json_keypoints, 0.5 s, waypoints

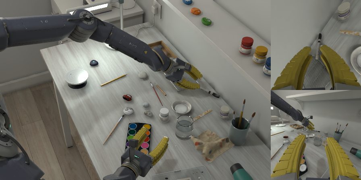R 544 -72 163, 82 57 -3, 57 -82 -1, 63. L 899 211 65, 75 -27 -60, -60 -66 -46, 26. Camera 128 -846 1168, 30 68 -67, 91 -41 -1
{"right": {"points": [445.8, -140.2, 166.4, 520.9, -37.8, 163.6, 568.0, -105.9, 162.4]}, "left": {"points": [809.0, 244.4, 137.3, 885.4, 196.3, 54.9, 913.1, 226.5, 75.9]}}

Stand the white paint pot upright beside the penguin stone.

{"right": {"points": [446.4, -140.4, 168.2, 520.5, -37.4, 163.7, 568.3, -105.3, 162.5]}, "left": {"points": [818.3, 241.7, 127.9, 889.8, 196.7, 39.8, 919.6, 221.2, 63.0]}}
